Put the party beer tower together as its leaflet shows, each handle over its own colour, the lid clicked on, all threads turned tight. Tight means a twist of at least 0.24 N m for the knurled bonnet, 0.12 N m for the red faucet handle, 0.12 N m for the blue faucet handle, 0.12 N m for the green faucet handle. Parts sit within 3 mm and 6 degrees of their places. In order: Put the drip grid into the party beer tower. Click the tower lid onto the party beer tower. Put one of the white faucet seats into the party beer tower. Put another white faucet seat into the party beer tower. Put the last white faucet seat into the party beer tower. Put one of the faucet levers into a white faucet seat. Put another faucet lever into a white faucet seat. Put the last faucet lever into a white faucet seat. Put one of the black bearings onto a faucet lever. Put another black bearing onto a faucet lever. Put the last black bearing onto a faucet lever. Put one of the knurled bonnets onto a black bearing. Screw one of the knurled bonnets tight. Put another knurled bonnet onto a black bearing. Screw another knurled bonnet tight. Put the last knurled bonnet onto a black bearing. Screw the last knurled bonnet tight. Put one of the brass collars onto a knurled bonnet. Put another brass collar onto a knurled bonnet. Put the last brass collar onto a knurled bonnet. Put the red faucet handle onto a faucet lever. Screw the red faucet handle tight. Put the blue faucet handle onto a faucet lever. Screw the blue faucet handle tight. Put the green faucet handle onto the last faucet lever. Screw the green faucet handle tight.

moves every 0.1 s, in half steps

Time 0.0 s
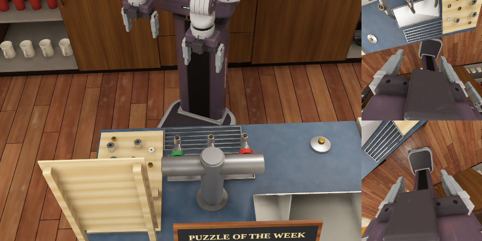C550 R455739550500600499408501540094e450622586 L507733498500600500408500539094e521623542

R500498503 L500498503
B503502504
B512506515
B525513528
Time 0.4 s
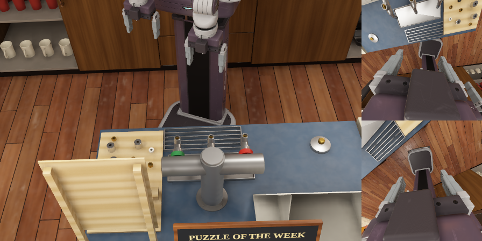C550 R457739547501600499407501537094e451622583 L510732496500600499407500536094e522623540

B536519541
B544524552
B550528559
B553530563
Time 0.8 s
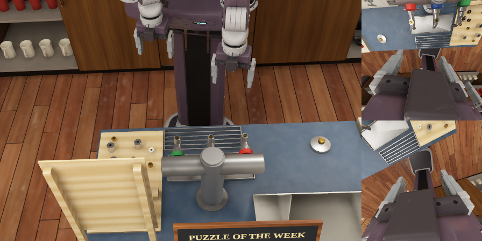C550 R471739517501600500402501522094e458622555 L532733475500600500402500521094e535623524

B552530563
B549529560
B544525553
B536519542
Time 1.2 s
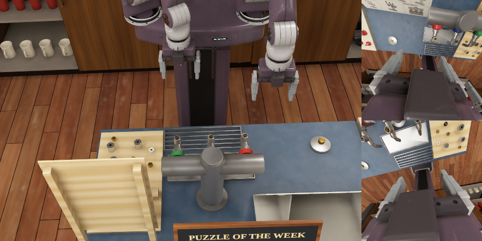C550 R492739491500600500400500505094e472622526 L559733460499600500400499504094e554623508

B525513530
B513507515
hold
hold
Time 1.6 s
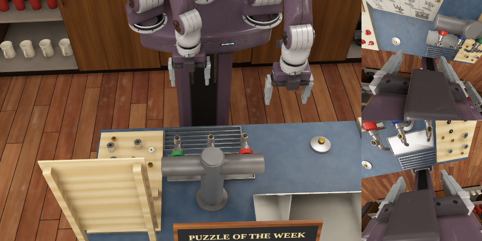C550 R496739486501600500400501501094e478621517 L565733458500600499400500500094e560623504

hold
hold
hold
hold
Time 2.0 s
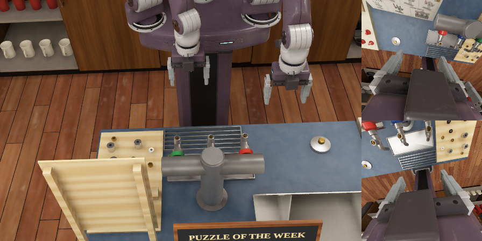C550 R496739486501600500400501501094e478622516 L565733457500600500400500500094e560623503

hold
hold
hold
hold
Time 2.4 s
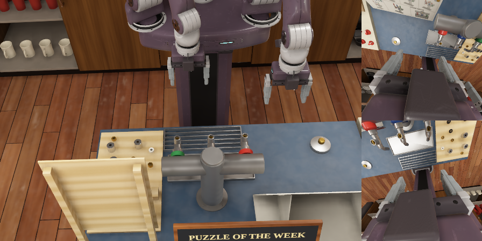C550 R496739486501600499400501501094e478622517 L564733458500600499400500500094e560623504

R500504500 L500504500
R500518500e502518499 L500518500e500518500
R498534501e498536501 L498534501e500536500
R498540504e498542504 L498538504e500542503
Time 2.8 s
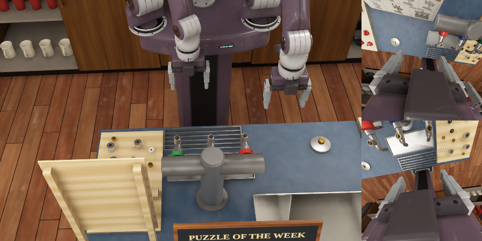C550 R496745486501600500400501501094e478626516 L564739457500600500400500500094e560627503

R500534503e498538504 L498532504e500538503
R500520503e500524503 L500520503e500524503
hold
hold
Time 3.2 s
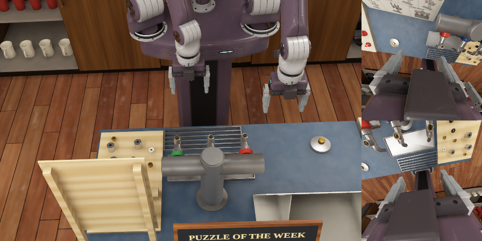C550 R496748486501600500400501501094e478631517 L565742457500600499400500500094e560633504

hold
hold
R479504499 L488516514500512500460
R455510494 L478536527500526500460
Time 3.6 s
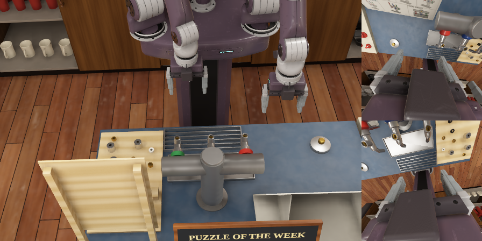C550 R493749485501600500400501501094e477631516 L563745459500600500400500506077e560633503

R430514488 L466556541500534500460
R412518485 L457570552500538500470
R402522485 L453578557500542500500
R401522483 L454582558498544501500
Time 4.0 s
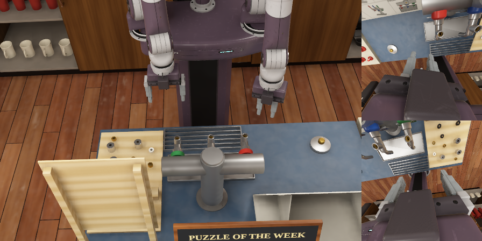C550 R474754482502600500400502501094e470633511 L554761470500600500406500535031e555638497

R398522483500500503500 L454582558498546501500
R398522483 L454582558500546500500
R404522484500500503500 L454582558500546500500
R412520485 L454582558498548501500
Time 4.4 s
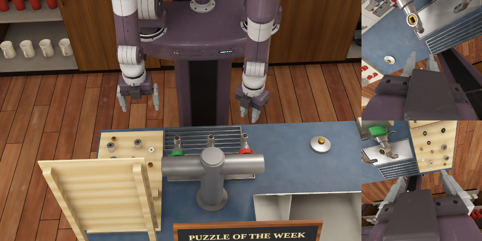C550 R453759477502600500400502501094e458636504 L544780482500600500424500565031e546651487

R431514490 L455582560498548501500
R455508494 L454580558500546503500
R478504497 L454582558501546502500
L456584557500546503500
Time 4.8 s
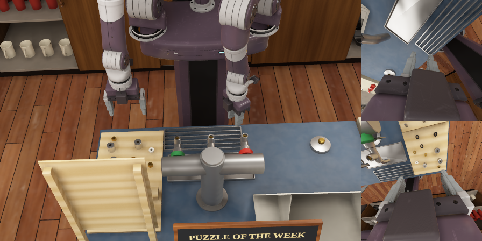C550 R445761476501600500400501501094e451639502 L533799494501600500452500588031e529670482

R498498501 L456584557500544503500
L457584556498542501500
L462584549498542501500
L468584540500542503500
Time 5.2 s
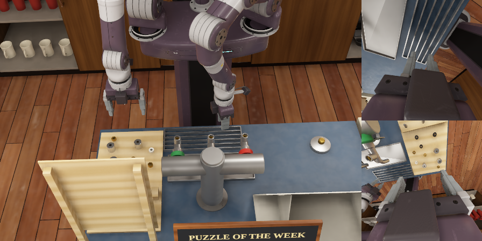C550 R444760476500600500400500501094e451639502 L525817505501600500482501598031e511691488

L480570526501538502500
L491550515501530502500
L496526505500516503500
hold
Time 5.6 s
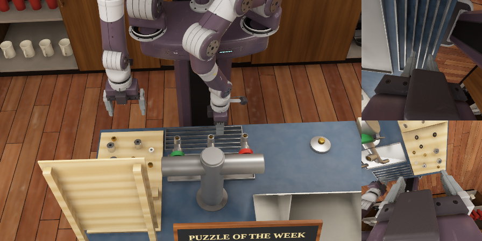C550 R444760476500600500400500501094e451639502 L522827508500600500500500600031e506703492

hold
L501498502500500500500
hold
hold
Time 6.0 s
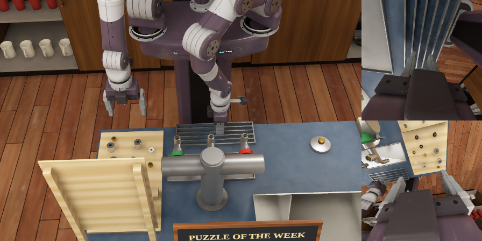C550 R444760476500600500400500501094e451639502 L522827508500600500500500600031e506703492

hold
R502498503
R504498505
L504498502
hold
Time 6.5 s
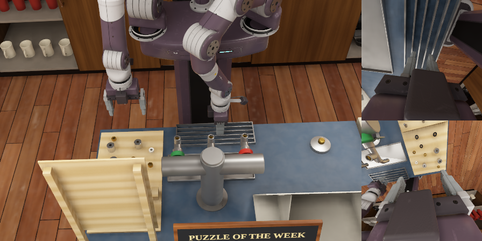C550 R444760476500600500400500501094e452639502 L523826508500600500500500600031e506703492

hold
hold
L515502509
L529504515
L543506520
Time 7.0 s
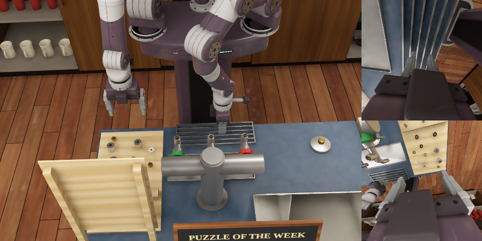C550 R444760476500600500400500501094e452639502 L525827509500600500500500600031e508705491

L551506523
L543504520
L531502517500498500500
L517502509
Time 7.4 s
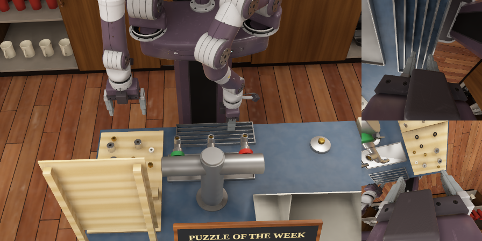C550 R445760476500600500400500501094e452639502 L534828513500600500499500600031e514709488

hold
hold
hold
hold
L498500501
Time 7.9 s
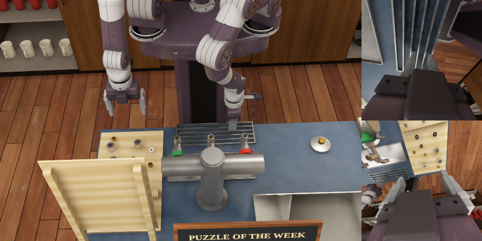C550 R445760476500600500400500501094e452639502 L535828513500600500499500600031e515710488

L496504501
L496506501
L496506501
L496506501
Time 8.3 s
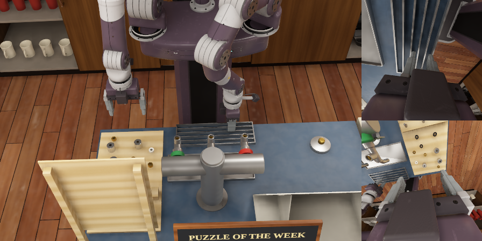C550 R445760476500600500400500501094e452639502 L534830513500600500499500600031e514711489

L497508502
L497508502
L497508502
L498508501
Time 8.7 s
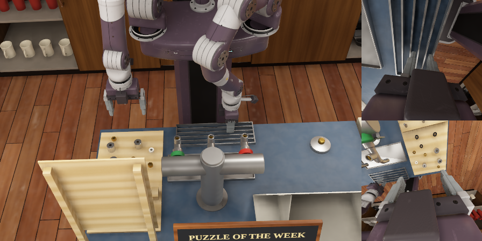C550 R445760476500600500400500501094e452639502 L533832513500600500499500600031e512712490

L501508502
L501508502
L501508502
L501508502
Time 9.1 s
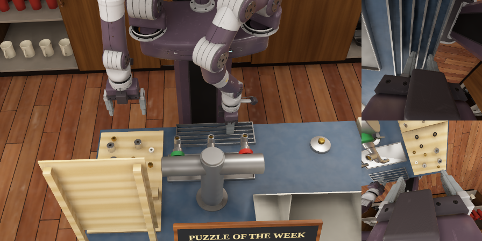C550 R445760476500600500400500501094e452639502 L533834513500600500499500600031e513714490

L501510502
hold
L500502500
hold
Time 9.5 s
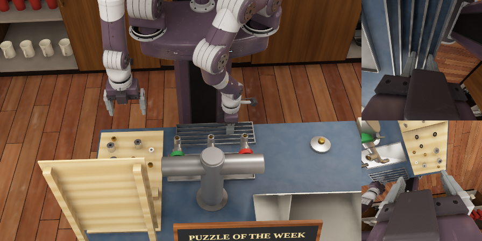C550 R445760476500600500400500501094e452639502 L533835513500600500499500600031e513716490

hold
hold
L501498502500500500469
hold
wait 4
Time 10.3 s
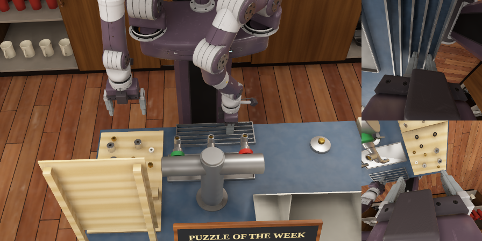C550 R445760476500600500400500501094e452639502 L533835513500600500499500600024e513715490

L501480502
L502460499
L501442492
L501434479
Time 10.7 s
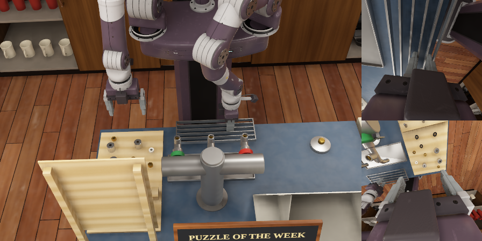C550 R444760476500600500400500501094e452639502 L533828512501600500499500600024e513708489

L499442450
L498460423498502501500
L497478418
L498490428
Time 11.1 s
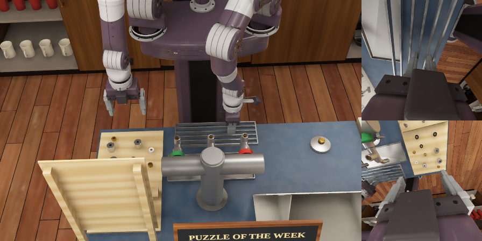C550 R445760476500600500400500501094e452639502 L533819498501600501501499600024e522695480

L498494446498500501500
L497496464
L499496483
L499496493
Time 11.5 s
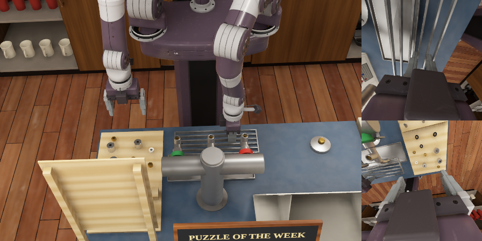C550 R445760476500600500400500501094e452639502 L532818490501600501501499600024e526693478

hold
hold
L501498502500500503500
hold
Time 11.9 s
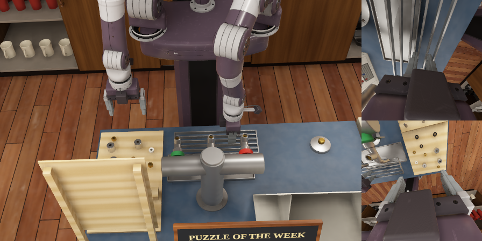C550 R445760476500600500400500501094e452639502 L532818489500600500501500600024e526693477

hold
hold
L489506486
L480518468
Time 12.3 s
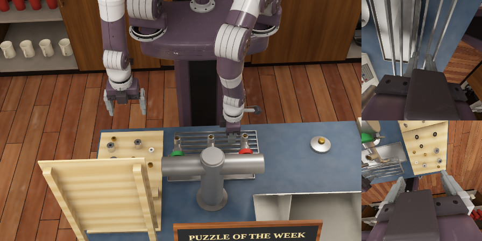C550 R445760476500600500400500501094e452639502 L531819488500600500501500600024e526693477

R501498502 L476528450
L476532437497498502500
L485532451
L494528472
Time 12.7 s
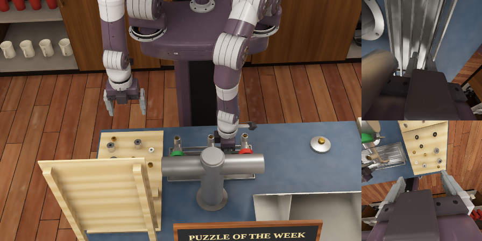C550 R445760476500600500400500501094e452639502 L527827477500600501500499600024e526700475

L500516490
hold
hold
hold
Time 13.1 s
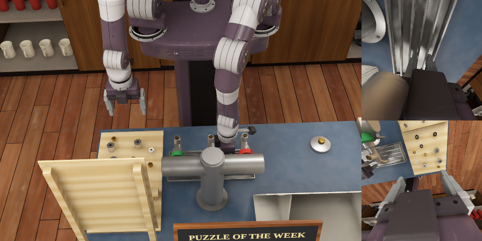C550 R445760476500600500400500501094e452639502 L526829475500600500500500600024e526702475

hold
L500500500
L500504500
L501506502
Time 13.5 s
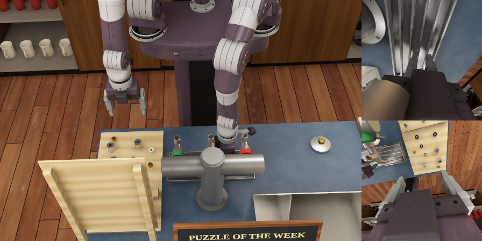C550 R445760476500600500400500501094e452639502 L526830475500600500500500600024e526703475

L501506502
L501506502
L501506502
L501506502
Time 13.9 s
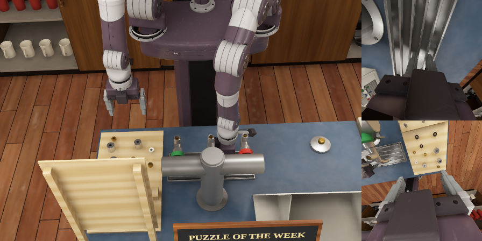C550 R445760476500600500400500501094e452639502 L526832475499600500500500600024e526705475

L501508502
L500506500
L500504500
L501502502
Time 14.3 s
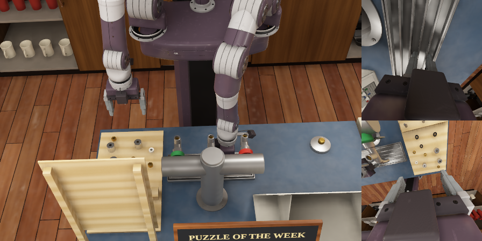C550 R445760476500600500400500501094e452639502 L526834475500600500500500600024e526707475

hold
hold
L501502502500500500510
L501500502500500500507
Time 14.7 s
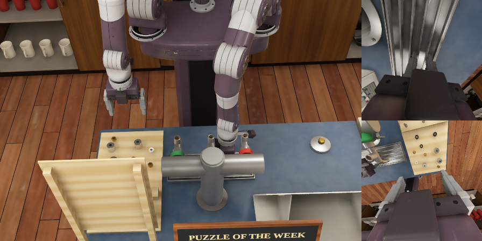C550 R445760476500600500400500501094e452639502 L526834475500600500500500600034e526707475

hold
hold
hold
hold
L501478504
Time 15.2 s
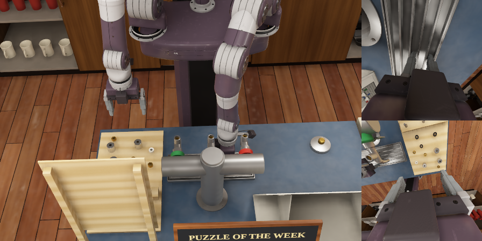C550 R445760476500600500400500501094e452639502 L526834475500600500500500600031e526707475

L502454509500500500513
L503444533
L511446563
L536460569
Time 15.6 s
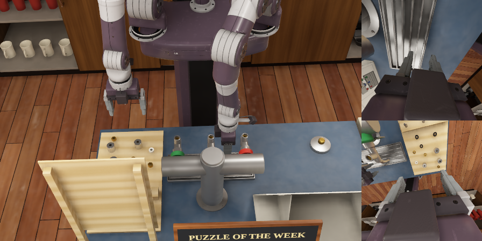C550 R445760476500600500400500501094e452639502 L528823484500600499500501600044e524697477

L564476562
L587490536
L601498513
L608500502e633508470
